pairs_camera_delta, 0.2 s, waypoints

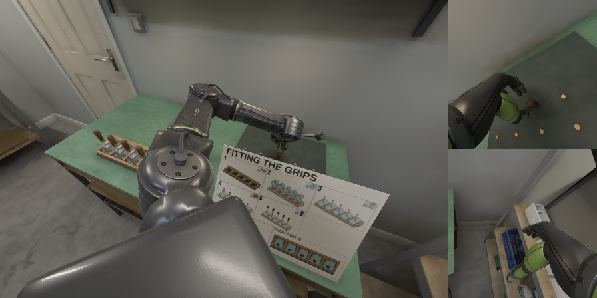R 519 118 38, 0 69 72, 91 -29 28, 96, tips 15 -12 123, 21 106 124, 4 106 125, -13 107 122, -28 104 102. L 254 0 737, 1 69 72, -20 71 -68, 36, tips 15 -22 124, 24 -72 125, 7 -72 125, -10 -40 66, -21 -39 59. Base. Head 66 46. Camera 615, 0 -69 -72

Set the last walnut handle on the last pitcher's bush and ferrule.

R: position x=+0 y=+0 z=+0 rotation rx=+0.0 ry=+0.0 rz=+0.0 | L: position x=+0 y=+6 z=+5 grip=+1 thumb thumb_x=-1 thumb_y=+0 thumb_z=+0 index index_x=+0 index_y=+0 index_z=+0 middle middle_x=+0 middle_y=+0 middle_z=+0 ring ring_x=+0 ring_y=+0 ring_z=+0 little little_x=+1 little_y=+0 little_z=+0 | base forward=+0 left=+0 turn_left=+0.0 | head pan=-0.1 tilt=+0.0
